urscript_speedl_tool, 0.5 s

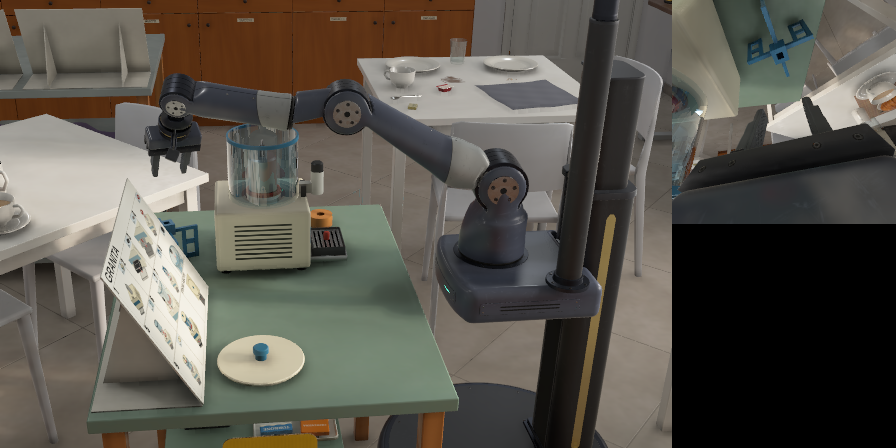R -357 722 1809, -22 88 43, -91 -2 -41, 52. Base. Camera 951, 1 43 90, 100 -1 0

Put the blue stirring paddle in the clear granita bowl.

speedl(in_tool([0.075, 0.013, 0.145, 0.01, -0.02, -0.10]), a=5)
rq_move(134)
set_base([0.000, 0.000, 0.000])
